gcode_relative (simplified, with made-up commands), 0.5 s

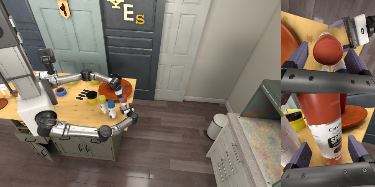R 650 -49 88, -6 99 -8, 100 6 0, 86. L 644 -12 194, 30 -15 -94, -46 -89 0, 86. Base. Camera 258 -1068 1250, 36 65 -67, 89 -46 3

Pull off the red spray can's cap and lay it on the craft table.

T1 G91 G1 X-2.0 Y36.7 Z-3.3 A0.2 B0.1 C0.0 S26.9
T2 G91 G1 X7.2 Y-3.1 Z-22.2 A0.0 B-0.2 C0.0 S26.5
